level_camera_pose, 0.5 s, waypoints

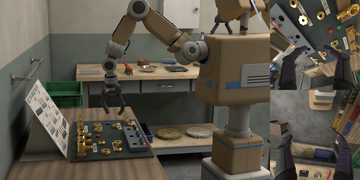R 503 156 1961, 0 100 0, -95 0 -30, 126, tips 0 -74 146, 0 74 147. L -98 459 1502, 5 99 14, -94 0 34, 45, tips 0 31 146, 0 -30 147. Base. Camera 609, 0 23 97, 100 -1 0
R626539740500600500405500470126t500500500i500500500 L476615625505599514406500534045t500500500i500500500 B500500500

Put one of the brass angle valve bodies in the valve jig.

L474612620500600501404500528045t500499500
